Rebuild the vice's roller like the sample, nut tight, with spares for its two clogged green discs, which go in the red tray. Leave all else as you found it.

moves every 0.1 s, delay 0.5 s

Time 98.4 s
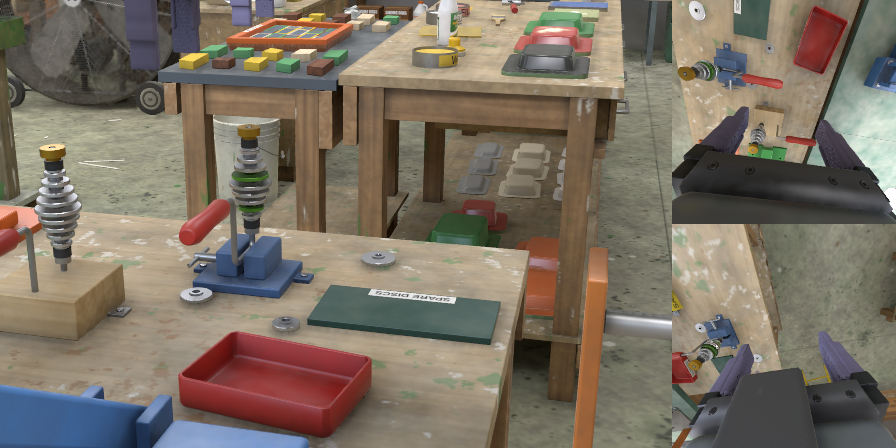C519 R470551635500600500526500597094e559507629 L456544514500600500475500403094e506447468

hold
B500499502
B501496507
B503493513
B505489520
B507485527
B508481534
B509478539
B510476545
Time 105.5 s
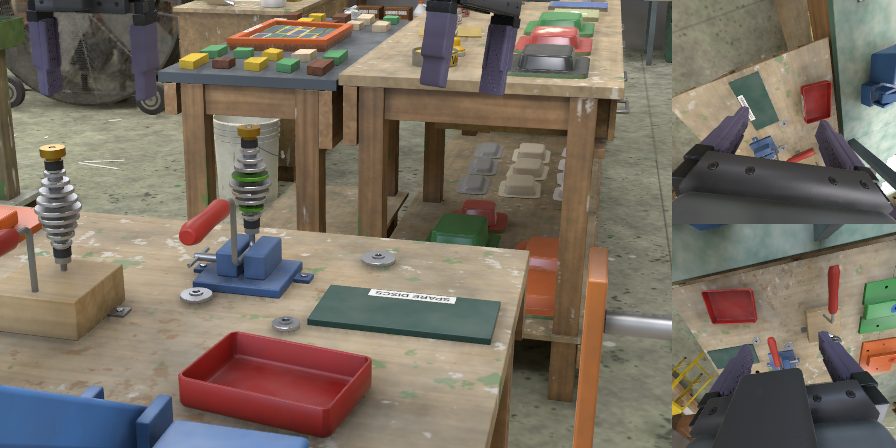C519 R441551501500600500403500526094e447508590 L533552514485597481427477436094e610455539

L485493523490532498500e502505502
L487493522490530498500e502504502
L488491521490528499500e503503503
L489492520490526499500e503504503
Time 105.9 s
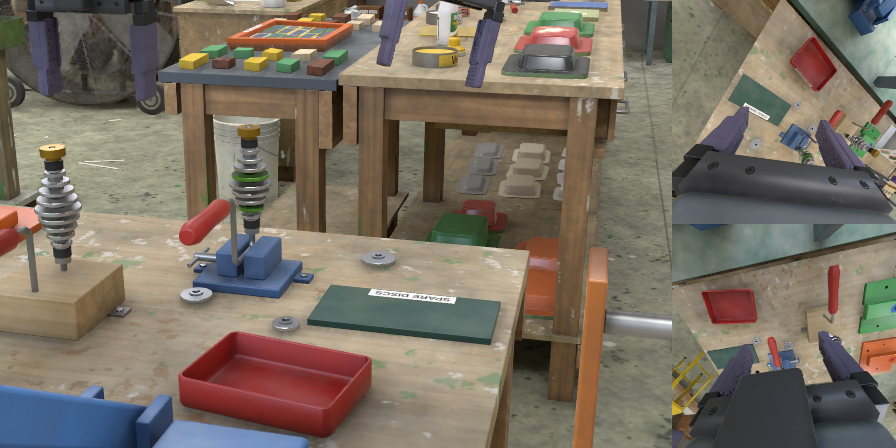C519 R441551501500600500403500526094e447508590 L525550525477595478404474491094e611458540

L490492519490524499500e503503502
L492492517491521499500e503502502
L493492515492519499500e502502502
L494493514492517499500e501502502
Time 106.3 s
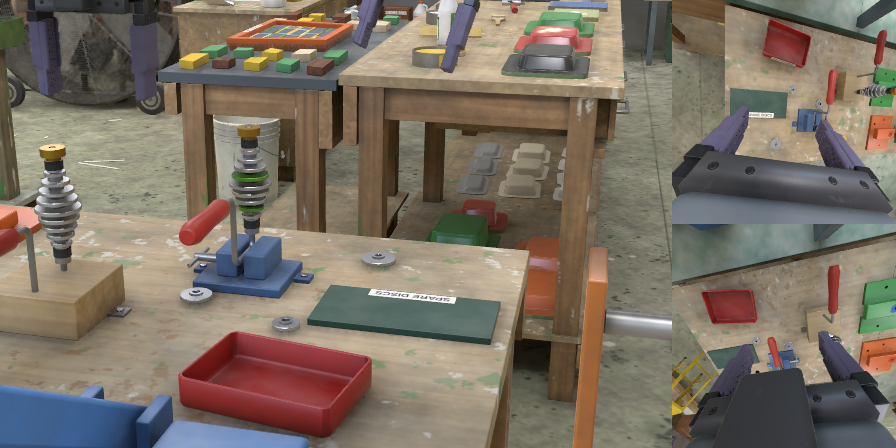C519 R441551501500600500403500526094e447507590 L519547535468592476411480540094e612460541

L495494512493514499500e501503501
L496495510495511499500e500503501
L497496507496508499500
L498497505497506500500
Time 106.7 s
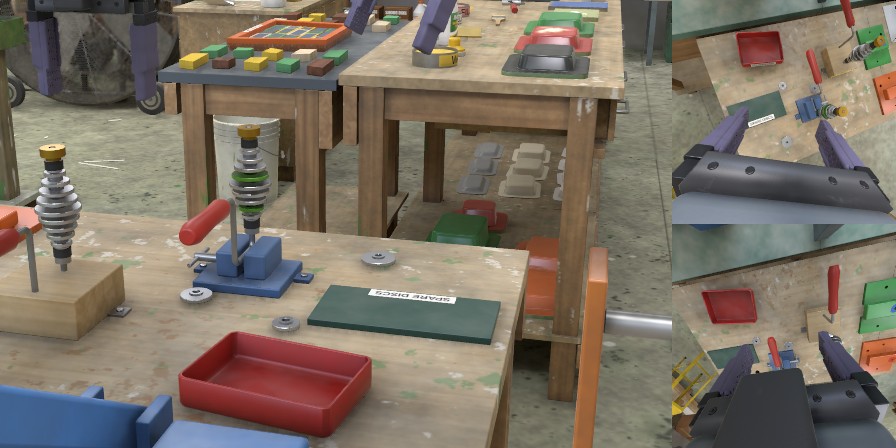C519 R441551501500600500403500526094e447507590 L515543543461589475430489571094e613461542

L499499503498504500500
hold
hold
L500500500
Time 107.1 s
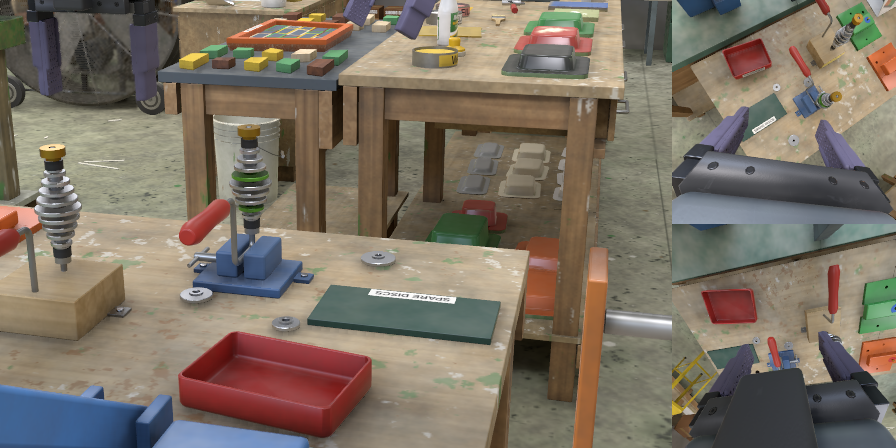C519 R441551501500600500403500526094e447508590 L513540548458587475446498584094e613462542

hold
hold
R499498498499500501500
R496493494497498504500
R491485487493496508500
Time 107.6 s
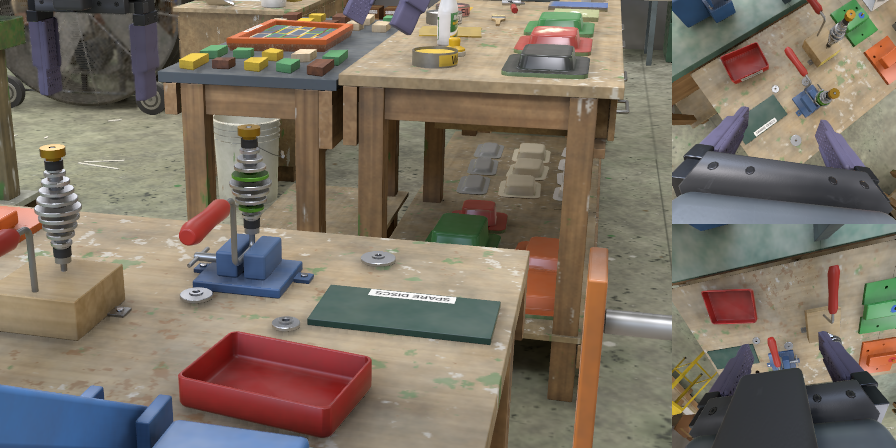C519 R441551501500600500403500526094e447507590 L512540549457587475450500587094e613462543

R489477480489494512500
R489470475486491515500
R493465473484487518500
R500462473482484519500
R510465478482481519500e468492500
R520473486484477518500e465489501
